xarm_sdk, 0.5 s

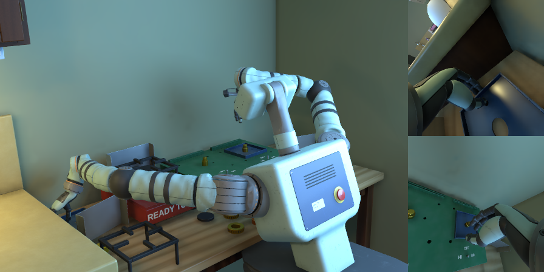R 561 -220 260, 0 0 -100, 82 -57 0, 16, tips 12 25 104, 20 54 105, 5 53 105. L 685 486 17, 1 -5 -100, 15 -99 5, 15, tips 13 -25 104, 20 -51 105, 5 -53 105. Base. Camera -728 1027 724, 74 -61 -28, -65 -76 -4
right.set_servo_cartesian([561.2, -220.1, 260.4, -180.0, 0.0, 55.0])
right.set_gripper_position(171)
right.move_thumb(12.4, 24.7, 104.5)
right.move_index(20.2, 53.8, 105.3)
right.move_middle(5.3, 53.4, 105.2)
left.set_servo_cartesian([684.6, 485.5, 16.9, 177.0, -0.4, 8.8])
left.set_gripper_position(154)
left.move_thumb(12.6, -24.9, 104.3)
left.move_index(19.7, -50.7, 105.4)
left.move_middle(5.4, -53.4, 105.0)
base.move(0.0, 0.0, 0.0)

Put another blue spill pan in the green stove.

right.set_servo_cartesian([561.1, -220.2, 260.4, -180.0, 0.0, 55.0])
right.set_gripper_position(170)
right.move_thumb(12.5, 24.2, 104.7)
right.move_index(20.2, 54.1, 105.5)
right.move_middle(5.2, 53.0, 105.4)
left.set_servo_cartesian([684.7, 485.4, 17.0, 177.0, -0.4, 8.9])
left.set_gripper_position(32)
left.move_thumb(12.7, -32.3, 104.4)
left.move_index(19.8, -50.5, 105.6)
left.move_middle(5.4, -44.2, 105.1)
base.move(0.2, -0.2, 0.0)
